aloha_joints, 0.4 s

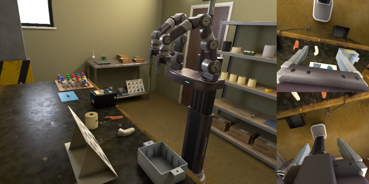R joints -6 -7 7 126 0 54 6, 302 -162 1339, 1 0 -100, 0 -100 0, 94. L joints -17 16 1 108 0 55 17, 398 80 1325, 1 0 -100, 0 100 0, 94. Torso joints 953. Base. Camera 1165 1075 1622, -48 -81 -33, -87 49 5
[-0.305, 0.274, 0.018, 1.885, 0.000, 0.965, 0.305, 1.00, -0.105, -0.127, 0.125, 2.206, 0.001, 0.938, 0.105, 1.00, 0.953, 0.000, 0.000, 0.000]

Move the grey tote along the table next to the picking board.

[-0.316, 0.231, 0.021, 1.929, -0.003, 0.954, 0.317, 1.00, -0.111, -0.173, 0.122, 2.244, -0.001, 0.941, 0.112, 1.00, 0.953, 0.058, 0.000, 0.000]
